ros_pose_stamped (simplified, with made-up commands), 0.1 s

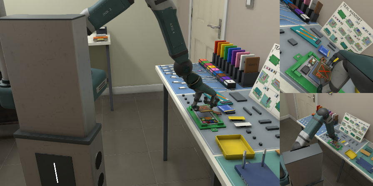R 282 -490 40, 4 3 -100, 33 -95 -1, 31, tips 16 15 110, 16 78 111, 7 45 63. Base. Camera -832 -452 573, 90 20 -38, 21 -98 -3
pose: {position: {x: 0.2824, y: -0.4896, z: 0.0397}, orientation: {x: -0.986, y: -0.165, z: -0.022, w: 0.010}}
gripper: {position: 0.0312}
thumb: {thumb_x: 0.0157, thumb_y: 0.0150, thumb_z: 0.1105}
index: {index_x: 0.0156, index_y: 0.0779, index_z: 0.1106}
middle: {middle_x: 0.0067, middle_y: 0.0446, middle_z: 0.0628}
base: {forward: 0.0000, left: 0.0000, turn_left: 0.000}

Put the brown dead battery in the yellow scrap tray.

pose: {position: {x: 0.2725, y: -0.4921, z: 0.0556}, orientation: {x: -0.987, y: -0.156, z: -0.022, w: 0.010}}
gripper: {position: 0.0167}
thumb: {thumb_x: 0.0168, thumb_y: 0.0328, thumb_z: 0.1058}
index: {index_x: 0.0182, index_y: 0.0612, index_z: 0.1051}
middle: {middle_x: 0.0067, middle_y: 0.0441, middle_z: 0.0634}
